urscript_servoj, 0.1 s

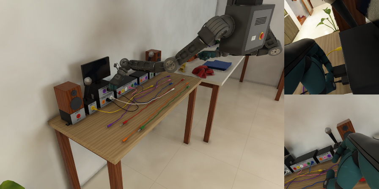R joints -33 46 -12 134 67 -14 27, 343 -99 248, 8 89 -44, 99 -2 15, 9, tips 18 30 106, 18 64 108, 7 43 75, -10 40 66. L joints 34 22 14 49 -35 -79 103, 543 660 111, 17 20 -97, 47 -88 -10, 0, tips 14 -38 106, 19 -53 108, 7 -45 63, -10 -43 56. Torso joints 491. Base. Camera -558 1273 726, 69 -56 -46, -64 -77 -1
servoj([-0.5688, 0.8084, -0.2155, 2.3395, 1.1678, -0.2513, 0.4656]) # right
rq_move(232) # right
set_thumb([0.018, 0.030, 0.106]) # right
set_index([0.018, 0.064, 0.108]) # right
set_middle([0.007, 0.043, 0.075]) # right
set_ring([-0.010, 0.040, 0.066]) # right
servoj([0.5937, 0.3757, 0.2500, 0.8492, -0.6170, -1.3863, 1.8012]) # left
rq_move(255) # left
set_thumb([0.014, -0.038, 0.106]) # left
set_index([0.019, -0.053, 0.108]) # left
set_middle([0.007, -0.045, 0.063]) # left
set_ring([-0.010, -0.043, 0.056]) # left
set_torso([0.491])
set_base([0.000, 0.000, 0.0000])

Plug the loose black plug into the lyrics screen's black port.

servoj([-0.5572, 0.7998, -0.2184, 2.3357, 1.1622, -0.2597, 0.4689]) # right
rq_move(231) # right
set_index([0.017, 0.064, 0.108]) # right
servoj([0.6318, 0.3802, 0.2406, 0.8084, -0.6233, -1.3734, 1.8076]) # left
rq_move(253) # left
set_thumb([0.019, -0.050, 0.099]) # left
set_index([0.022, -0.041, 0.100]) # left
set_base([0.000, 0.000, 0.0002])
